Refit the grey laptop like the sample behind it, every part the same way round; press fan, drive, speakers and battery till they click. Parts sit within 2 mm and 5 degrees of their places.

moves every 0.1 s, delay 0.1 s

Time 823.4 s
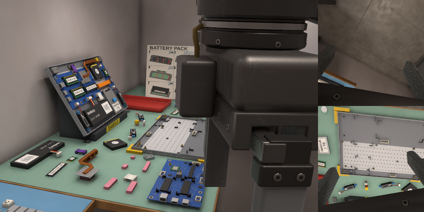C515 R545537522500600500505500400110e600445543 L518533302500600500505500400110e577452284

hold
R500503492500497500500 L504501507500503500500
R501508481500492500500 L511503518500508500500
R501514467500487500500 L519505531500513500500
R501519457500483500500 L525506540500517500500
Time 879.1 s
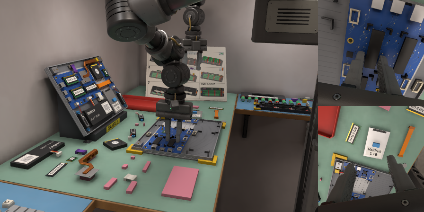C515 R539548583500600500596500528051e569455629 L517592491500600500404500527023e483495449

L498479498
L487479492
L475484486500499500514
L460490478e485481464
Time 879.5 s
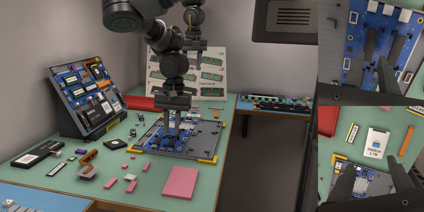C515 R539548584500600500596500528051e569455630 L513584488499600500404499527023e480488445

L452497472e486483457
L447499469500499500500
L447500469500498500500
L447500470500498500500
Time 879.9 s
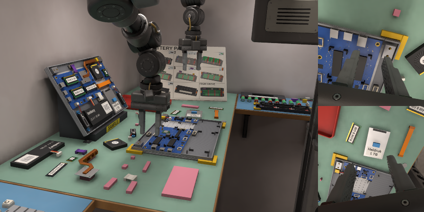C515 R539548583500600500596500528051e569455630 L493583477500600500403500525037e476483428

L447500470
L447500470500499500500
L446500469500498500500
L447500469e500491477
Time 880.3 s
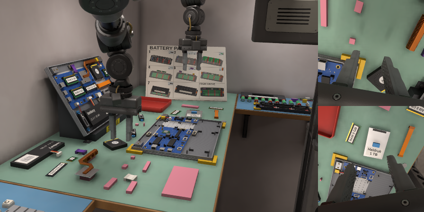C515 R539548583500600500596500528051e569455630 L473583464500600500403500524037e475479414

L447499469e500490482
L448499470500499501500e500493488
L448500470500498501500e500498492
L450505471500498500500e500503500
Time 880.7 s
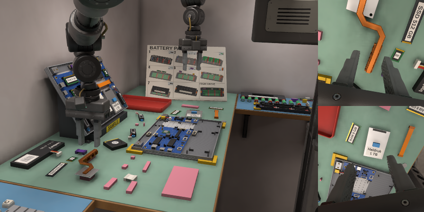C515 R539548583500600500596500528051e569455629 L452583452500600500402500522037e475477409

L455509474e500506507
L467509482e501508508
L479507488500499501500e501507505
L491503495
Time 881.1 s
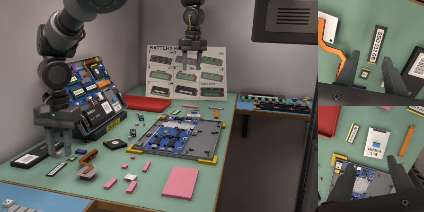C515 R539548583500600500596500528051e569455629 L438586444501600500402501521037e475480411

L497501498
hold
hold
hold
L500510500
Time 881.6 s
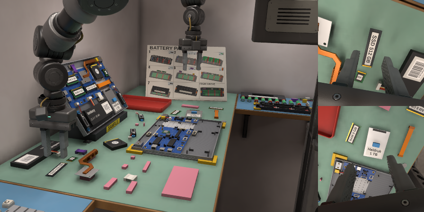C515 R539548583500600500596500528051e569455629 L437587443500600500402500520037e475480412

L500520501500501500500
L501524501
L500520501
L500513500
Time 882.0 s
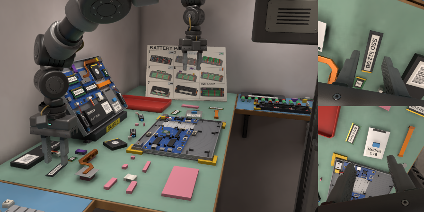C515 R539548583500600500596500528051e569455629 L437594443500600500402500521037e476486415

L500508500
hold
L500501500
hold
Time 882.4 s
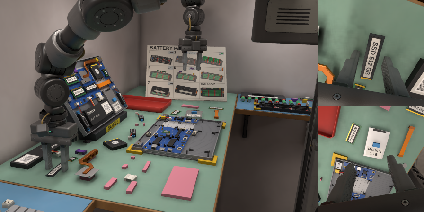C515 R539548583500600500596500528051e569455629 L437597443500600500402500521037e477488416

L500500500500500500481
hold
hold
hold
hold
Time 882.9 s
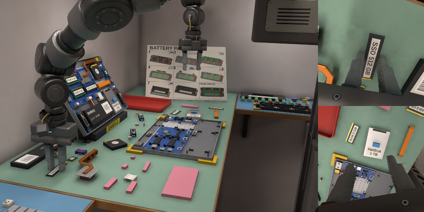C515 R539548583500600500596500528051e569455629 L437597443500600500402500521021e477488416

hold
L500497500500500500495
L500492500
L500484500
L500477499
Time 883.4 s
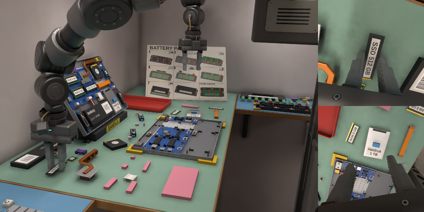C515 R539548583500600500596500528051e569455629 L437594444500600500402500521021e476486415

L507474504
L518475513
L531482523e498484494
L542491530500501500500e498491501
